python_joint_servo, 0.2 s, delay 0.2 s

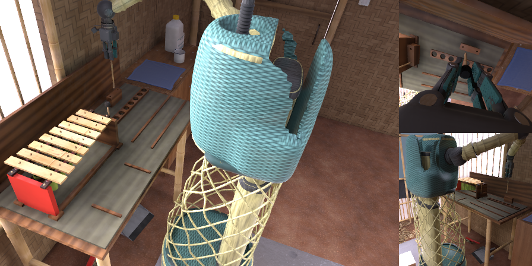R joints 125 47 42 104 109 66 46, 737 -307 331, 0 -1 -100, -5 -100 1, 22. Torso joints 829. Base. Camera -58 1007 1084, 16 -75 -64, -95 -28 10
arm.servo_j([2.175, 0.812, 0.735, 1.817, 1.901, 1.149, 0.805])
arm.gripper.move(0.022)
torso.move(0.829)
base.move(0.000, 0.000, 0.000)

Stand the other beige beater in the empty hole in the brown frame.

arm.servo_j([2.161, 0.663, 0.787, 1.887, 1.929, 1.097, 0.996])
arm.gripper.move(0.017)
